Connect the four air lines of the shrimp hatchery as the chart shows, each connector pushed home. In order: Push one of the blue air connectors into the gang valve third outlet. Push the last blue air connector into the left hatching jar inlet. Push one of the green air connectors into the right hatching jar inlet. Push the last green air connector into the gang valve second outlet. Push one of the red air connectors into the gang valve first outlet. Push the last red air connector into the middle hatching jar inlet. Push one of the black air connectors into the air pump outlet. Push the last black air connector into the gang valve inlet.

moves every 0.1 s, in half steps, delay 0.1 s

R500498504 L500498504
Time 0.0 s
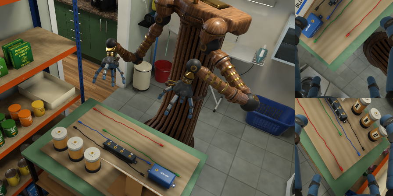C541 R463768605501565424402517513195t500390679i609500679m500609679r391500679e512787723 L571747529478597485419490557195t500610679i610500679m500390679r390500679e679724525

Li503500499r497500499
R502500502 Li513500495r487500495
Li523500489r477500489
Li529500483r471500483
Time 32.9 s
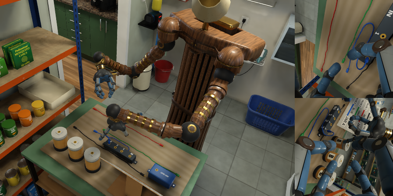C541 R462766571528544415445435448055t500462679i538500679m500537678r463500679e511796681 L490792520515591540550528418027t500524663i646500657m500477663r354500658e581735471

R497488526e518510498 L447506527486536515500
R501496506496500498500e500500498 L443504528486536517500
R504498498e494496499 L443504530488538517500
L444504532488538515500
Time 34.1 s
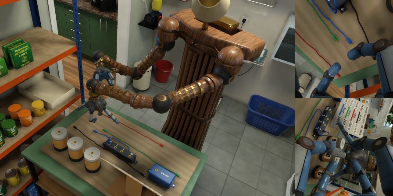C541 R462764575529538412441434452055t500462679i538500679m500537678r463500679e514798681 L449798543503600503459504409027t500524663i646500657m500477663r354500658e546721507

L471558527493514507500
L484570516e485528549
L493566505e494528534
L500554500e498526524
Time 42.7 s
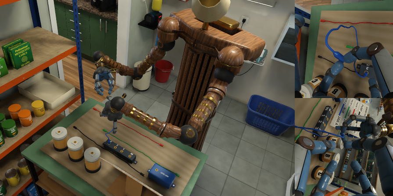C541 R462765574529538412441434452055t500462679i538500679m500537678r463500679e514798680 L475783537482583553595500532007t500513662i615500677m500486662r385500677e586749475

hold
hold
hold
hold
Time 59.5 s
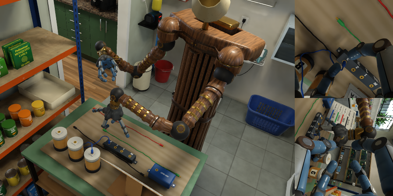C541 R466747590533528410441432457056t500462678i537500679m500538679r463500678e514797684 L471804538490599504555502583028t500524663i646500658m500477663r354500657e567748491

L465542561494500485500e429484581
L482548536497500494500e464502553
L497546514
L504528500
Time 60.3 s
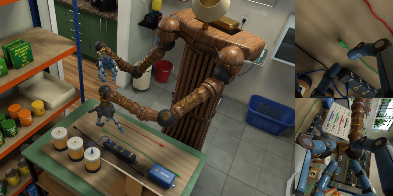C541 R466747590534528410441432457056t500462678i537500679m500538679r463500678e514797684 L464816549500600500555500584028t500524663i646500658m500477663r354500657e558748503

hold
R506498499 L504498498
R506498497 L506498497
hold
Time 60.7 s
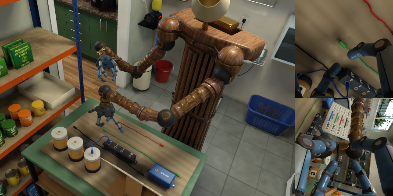C541 R466747590534528410441432457056t500462678i537500679m500538679r463500678e514797683 L464816549500600500555500584028t500524663i646500658m500477663r354500657e558749503

hold
hold
L498520504
L491542507
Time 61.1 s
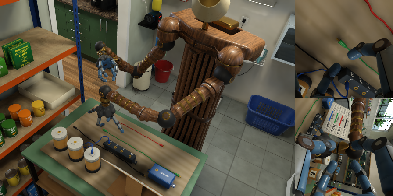C541 R466747590534528410441432457056t500462678i537500679m500538679r463500678e514797683 L464816548500600500555500584028t500524663i646500658m500477663r354500657e558749503

L489554509
L491556509
L495550508e492508521
L498540502e492504515
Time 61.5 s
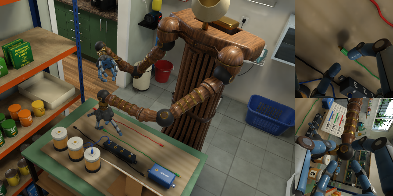C541 R466747590534528410441432457056t500462678i537500679m500538679r463500678e514797683 L461829551501600500555499584028t500524663i646500658m500477663r354500657e557753509

L500534500
L502532502
L504522502
L504512500
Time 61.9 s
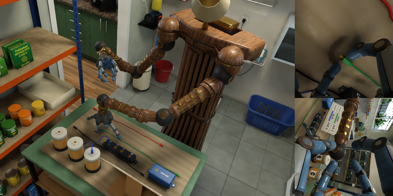C541 R466747590534528410441432457056t500462678i537500679m500538679r463500678e514797683 L460837551500600500555500583028t500524663i646500658m500477663r354500657e557755511

hold
L502500498
Lt500497500m500502500
Lt500495500m500504500
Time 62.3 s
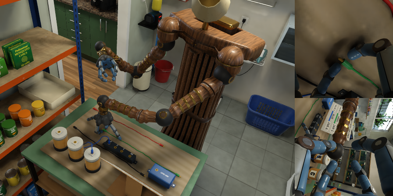C541 R466747590534528410441432457056t500462678i537500679m500538679r463500678e514797683 L460838551500600500555500584027t500523663i646500658m500477662r354500657e557755511

hold
Lt500495500m500505500
Lt500495500m500504500
Lt500495500m500504500
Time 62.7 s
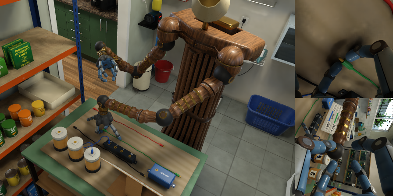C541 R466747590534528410441432457056t500462678i537500679m500538679r463500678e514797683 L460838551500600500555500584015t500517662i646500658m500482662r354500657e557755511

Lt500495500m500504500
Lt500495500m500504500
Lt500499499m500502499
Lt500497497i497500503m500507496r504500504
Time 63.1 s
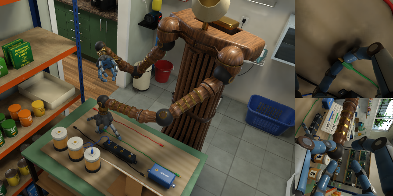C541 R466747590534528410441432457056t500462678i537500679m500538679r463500678e514797683 L460838551500600500555500584010t500513663i646500658m500483663r354500657e557755511

Lt500494495i493500506m500511492r508500506
Lt500492495i493500506m500512492
L504500500500500500500i492500506r508500506
Li492500506
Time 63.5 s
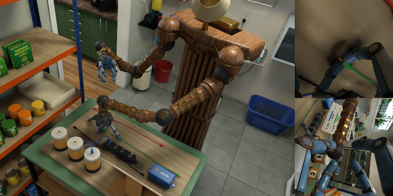C541 R466747590534528410441432457056t500462678i537500679m500538679r463500678e514797683 L461838551500600500555500584008t500512662i640500663m500485662r356500659e557755511

Lt500493495i492500506r508500506
Li492500506
hold
L502500500i492500506
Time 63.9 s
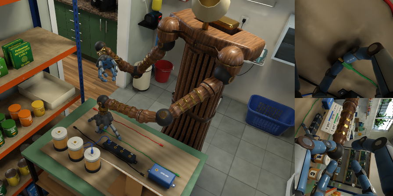C541 R466747590534528410441432457056t500462678i537500679m500538679r463500678e514797683 L461838551500600500555500584008t500512662i638500665m500485662r357500659e557755511

L502492500
L502484500
L502474500i494500504r508500506
L504464500r508500505
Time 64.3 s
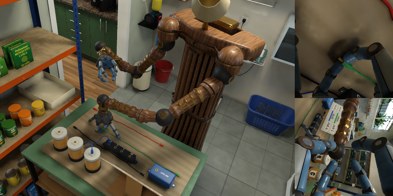C541 R466747590534528410441432457056t500462678i537500679m500538679r463500678e514797683 L460835551500600500555500584008t500512662i630500670m500485662r364500665e557754510

L504452498500506500500i497500502r508500505
L504444498502512500500i497500502r508500505
L506442501504528500500e494470483
L504446500504544502500i499500500r506500504e494466479
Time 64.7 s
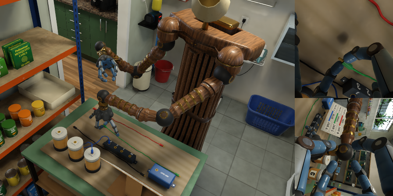C541 R466747590534528410441432457056t500462678i537500679m500538679r463500678e514797683 L461823551499600502564499576008t500512662i627500672m500485662r374500671e557750506

L504448498506550503500r506500504
L506446501506550503500i499500500r507500504
L506446499506550505500i496500502r508500504
L506446499506552505500i494500503
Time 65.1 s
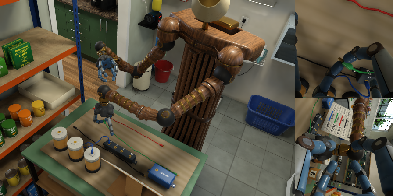C541 R466747590534528410441432457056t500462678i537500679m500538679r463500678e514797683 L461812551497600506589500546008t500512662i625500673m500485662r381500676e557745501

L506446499506552505500e498470484
L506448499505550507500i495500502e498470482
L504448500505550507500e497472486
L504448500505550507500i496500502e497474488
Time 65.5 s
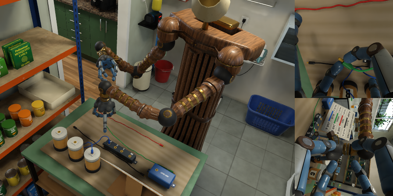C541 R466747590534528410441432457056t500462678i537500679m500538679r463500678e514797683 L462800551496599511600504507008t500512662i618500676m500485662r384500677e558739496

L506446499505550509500
L506446499503550508500
L506446499503550510500
L506446501505550511500
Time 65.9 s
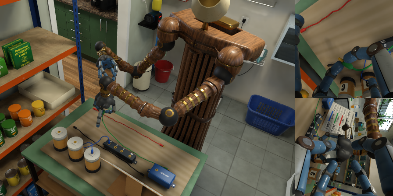C541 R466747590534528410441432457056t500462678i537500679m500538679r463500678e514797683 L462788551494599516594511468008t500512662i616500677m500485662r384500677e559734492

L506448499503550510500e499472490
L506448499503550510500e499470490
L506446499503550512500e499474490
L506448501503548512500e499478492
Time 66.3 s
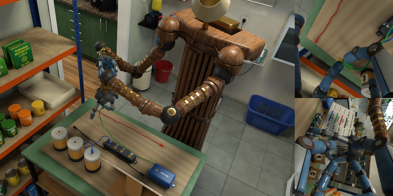C541 R466747590534528410441432457056t500462678i537500679m500538679r463500678e514797683 L463777551492598521573520435008t500512662i616500677m500485662r384500677e560728489

L504446498503548512500e499478494
L506448499503550514500e499478494
L506448499502550516500
L506446501502548516500
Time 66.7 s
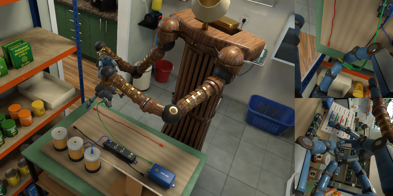C541 R466747590534528410441432457056t500462678i537500679m500538679r463500678e514797683 L463765551490596526540527413008t500512662i616500677m500485662r384500677e561723486

L506448501503548514500
L506448499500548516500
L506448499500548518500e501478494
L508446499502548518500e501478494
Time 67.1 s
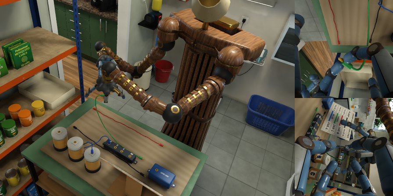C541 R466747590534528410441432457056t500462678i537500679m500538679r463500678e514797683 L464754551488595530501530405008t500512662i616500677m500485662r384500677e561719485

L514448499502548518500e503480492
L522456500500548518500
L534470500500548520500
L546486501500546520500
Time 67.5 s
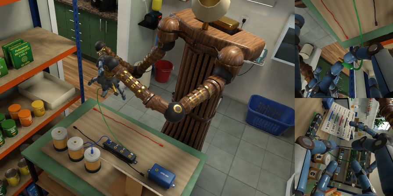C541 R466747590534528410441432457056t500462678i537500679m500538679r463500678e514797683 L468745551487593535461528412008t500512662i616500677m500485662r384500677e564717481

L550506499500546520500
L546524499500548520500
L534538500500546522500e530542483
L522544500500546522500e525540489
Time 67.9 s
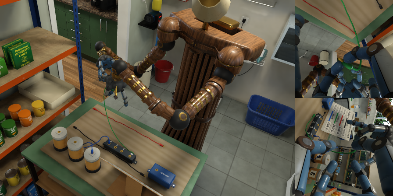C541 R466747590534528410441432457056t500462678i537500679m500538679r463500678e514797683 L477749551485591539429517432008t500512662i616500677m500485662r384500677e572725476

L518546500500546522500e523544494
L516546500500542520500e525544495
L516538500500534518500
L512528499501526514500
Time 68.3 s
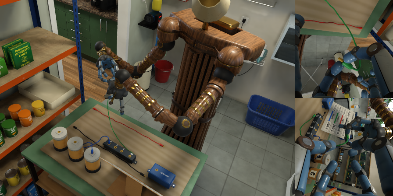C541 R466747590534528410441432457056t500462678i537500679m500538679r463500678e514797683 L480759551484589543409504459008t500512662i616500677m500485662r384500677e577735474

L508514501499514508500
hold
L504498500500500500500
hold
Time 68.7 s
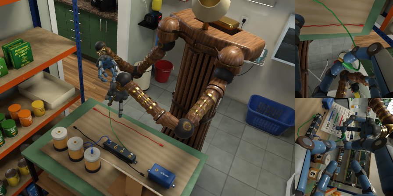C541 R466747590534528410441432457056t500462678i537500679m500538679r463500678e514797683 L481761552484588544406501465008t500512662i616500677m500485662r384500677e578737474

R505500494
R511508475498500498500
R519518454t500502500i498500500m500498500r502500500
R529522431498498498500t500504500i495500500m500495500r504500500
R537524415t500506500i493500500m500493500r506500500
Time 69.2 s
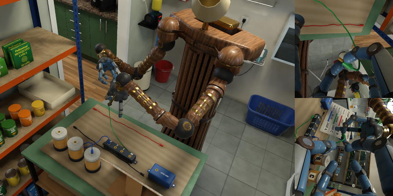C541 R469750582535526410440432457054t500463678i536500679m500537679r463500678e516800677 L481761552484588544407501465008t500512662i616500677m500485662r384500677e578737474

R537524413t500509500i495500500m500495500r509500500 L504498500500500502500
R535520419t500504500i495500500m500495500r504500500e512514465 L504498500
R529516433t500504500i495500500m500495500r504500500
R521514450t500502499i495500498m500495498r504500498
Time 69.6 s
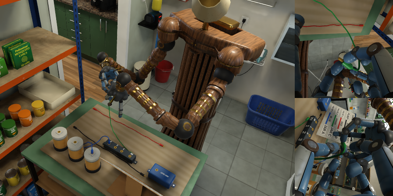C541 R476755564536526410440433457039t500471678i530500679m500530679r471500679e519804668 L481761551483588544406500465008t500512662i616500677m500485662r384500677e578737474

R516510465t500511495i484500492m500484492r517500492
R512506477t500501500i497500499m500497499r503500499
R509502489t500507497i489500495m500489495r510500495
Rt500495503i507500504m500507504r492500504
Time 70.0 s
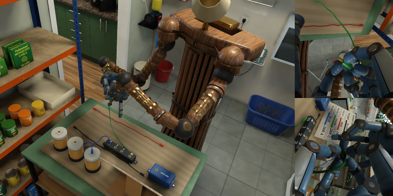C541 R479758557536526410440433457024t500477676i520500675m500520675r480500675e521805665 L481761552483588544406500465008t500512662i616500677m500485662r384500677e578737474

Rt500501500i498500500m500498500r502500500
R502498500t500497503i506500505m500506505r494500505
R502498498t500502502i500500503m500500503r499500503
Ri499500502m500499502r500500502
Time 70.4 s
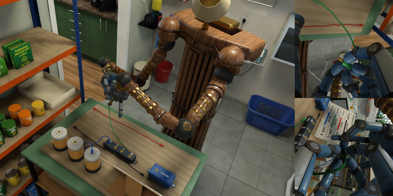C541 R479757556535526410440432457027t500476678i522500678m500522678r477500678e521805665 L481761552483588544407500465008t500512662i616500677m500485662r384500677e578737474

Rt500505500i495500500m500495500r504500500
Rt500506500i494500500m500494500r505500500
Rt500505500i495500500m500495500r505500500
Rt500505500i494500500m500494500r505500500
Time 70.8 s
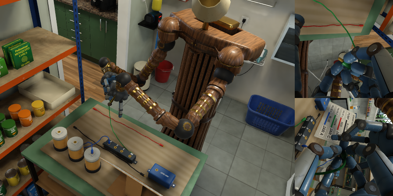C541 R479758556535526410440432457016t500482679i518500679m500518679r480500679e521805665 L481761552483588544407500465008t500512662i616500677m500485662r384500677e578737474

Rt500506500i494500500m500494500r506500500
Rt500501499i499500499m500494499r507500499
Rt500500499m500498499r508500499
Rm500498498r509500498
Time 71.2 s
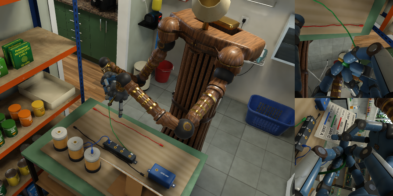C541 R479757556535526410440432457011t500484680i516500680m500515681r482500681e521805665 L481761551483588544407500464008t500512662i616500677m499485662r384500677e578737474

Rr510500497
Rt500502499i497500498m499496498r507500496 L502498500500502500500
Rt500512494i483500491m499482490r520500488 Lm502512492
R506498499t500521487i470500480m499468479r534499476
